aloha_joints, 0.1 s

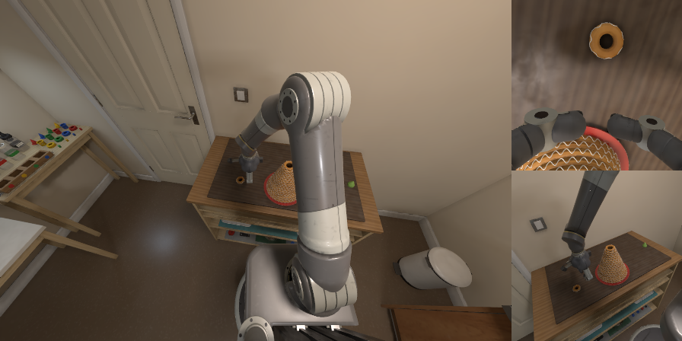R joints -11 33 14 112 -32 33 33, 568 187 127, 16 0 -99, 99 1 16, 18, tips 0 -22 158, 30 124 157, 0 19 160, -30 125 157. Torso joints 860. Base. Camera 15 157 872, 61 0 -79, 0 -100 0
[-0.185, 0.584, 0.238, 1.961, -0.554, 0.571, 0.570, 0.12, 0.000, -0.022, 0.158, 0.030, 0.124, 0.157, 0.000, 0.019, 0.160, -0.030, 0.125, 0.157, 0.860, 0.000, 0.000, 0.000]

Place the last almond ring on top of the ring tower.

[-0.274, 0.672, 0.199, 1.898, -0.571, 0.537, 0.654, 0.12, 0.000, -0.022, 0.158, 0.030, 0.124, 0.157, 0.000, 0.020, 0.160, -0.030, 0.124, 0.157, 0.860, 0.000, 0.000, 0.000]
